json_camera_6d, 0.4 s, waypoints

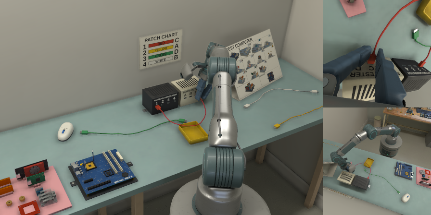R 184 -51 1939, -28 86 43, -83 1 -56, 16. Base. Camera 1909, 2 -83 -56
{"arm": {"position": [0.184, -0.051, 1.939], "rotation": [0.484, 0.509, -0.712, -0.829, 0.008, -0.559], "gripper": 0.016}, "base": [0.000, 0.000, 0.000]}

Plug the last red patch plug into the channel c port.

{"arm": {"position": [0.178, -0.056, 1.947], "rotation": [0.484, 0.506, -0.713, -0.830, 0.008, -0.558], "gripper": 0.000}, "base": [0.000, 0.001, 0.000]}
